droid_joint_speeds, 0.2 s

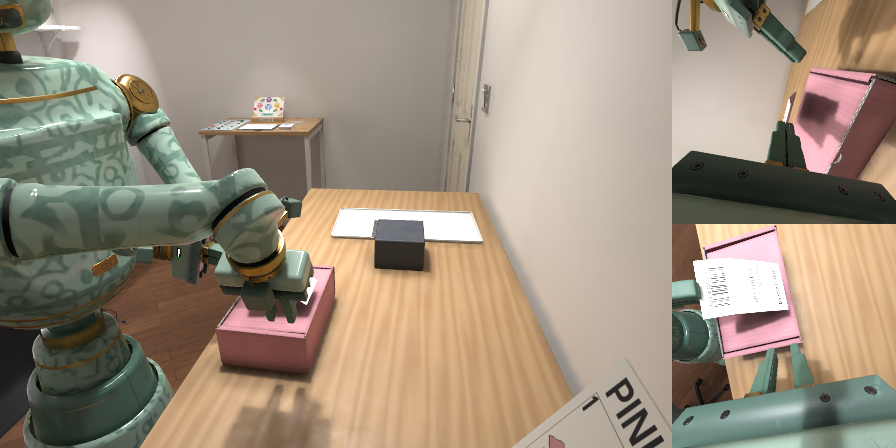R joints 95 25 -95 64 136 -84 -38, 591 -103 123, -4 40 -91, 99 12 0, 19. L joints 39 3 -71 109 -4 -118 17, 486 -15 141, 96 13 -24, -24 -3 -97, 0. Torso joints 331. Base. Camera 827 -541 474, -29 87 -40, 95 31 -3

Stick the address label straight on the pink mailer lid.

[0.00, 0.00, 0.00, 0.00, 0.00, 0.00, 0.00, 0.82, -0.06, 0.04, -0.08, -0.10, -0.11, 0.10, 0.10, 1.00, 0.000, 0.000, 0.000, 0.00]
